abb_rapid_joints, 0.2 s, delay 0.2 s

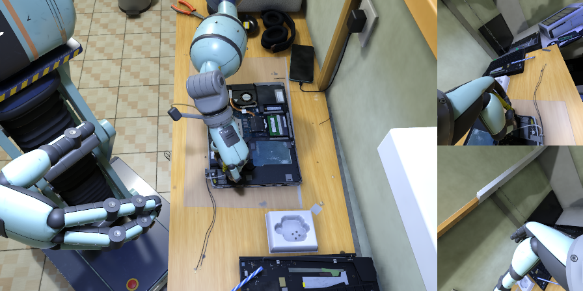R joints 63 36 -30 127 -118 72 -74, 505 -37 492, 7 94 -32, 99 -10 -8, 96, tips 15 -12 123, 21 106 124, 4 106 125, -13 107 122. L joints 35 62 -57 130 31 -67 54, 448 220 76, -1 0 -100, -98 22 1, 1, tips 17 -35 106, 19 -56 108, 6 -45 62, -10 -43 56. Torso joints 489. Camera 707 -103 814, -36 41 -84, 74 67 1
T_ROB_R: MoveAbsJ [62.7,36.2,-29.7,126.6,-118.2,71.6,-74.0], vmax, fine, tool0;
T_ROB_R: g_MoveTo 96.0;
T_ROB_R: Set_thumb [14.9,-12.0,123.1];
T_ROB_R: Set_index [21.1,105.6,124.2];
T_ROB_R: Set_middle [3.9,106.3,125.3];
T_ROB_R: Set_ring [-12.5,106.7,121.6];
T_ROB_L: MoveAbsJ [34.7,61.8,-57.3,130.1,31.3,-67.0,53.8], vmax, fine, tool0;
T_ROB_L: g_MoveTo 0.8;
T_ROB_L: Set_thumb [17.3,-34.8,105.5];
T_ROB_L: Set_index [18.8,-55.9,107.9];
T_ROB_L: Set_middle [6.1,-45.1,62.3];
T_ROB_L: Set_ring [-10.0,-42.9,55.7];
Set_torso [489.2];

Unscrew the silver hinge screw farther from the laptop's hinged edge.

T_ROB_R: MoveAbsJ [62.7,36.1,-29.8,126.6,-118.3,71.6,-74.1], vmax, fine, tool0;
T_ROB_L: MoveAbsJ [31.6,48.6,-54.4,130.6,16.5,-99.6,84.1], vmax, fine, tool0;
T_ROB_L: g_MoveTo 0.0;
T_ROB_L: Set_thumb [17.8,-40.2,103.3];
T_ROB_L: Set_index [19.8,-50.1,105.2];
T_ROB_L: Set_middle [6.2,-44.4,63.0];
T_ROB_L: Set_ring [-10.0,-42.2,56.5];
